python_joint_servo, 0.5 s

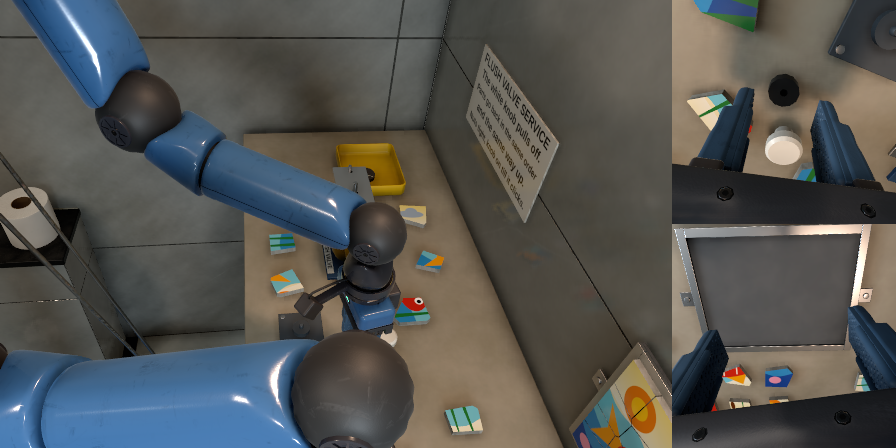R joints 24 -12 125 0 -114 -24, 328 -324 198, 0 0 -100, 0 100 0, 94. L joints -37 20 62 0 -82 39, 453 -63 55, 0 1 -100, -3 100 1, 46. Torso joints 827. Base. Camera 253 -473 722, 25 68 -69, 96 -29 6
right.servo_j([0.414, -0.201, 2.184, 0.000, -1.982, -0.414])
right.gripper.move(0.094)
left.servo_j([-0.643, 0.342, 1.084, -0.004, -1.430, 0.673])
left.gripper.move(0.046)
torso.move(0.827)
base.move(0.000, 0.000, 0.000)

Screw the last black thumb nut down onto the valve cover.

right.servo_j([0.414, -0.200, 2.183, 0.001, -1.982, -0.414])
left.servo_j([-0.644, 0.350, 1.026, -0.004, -1.375, 0.675])
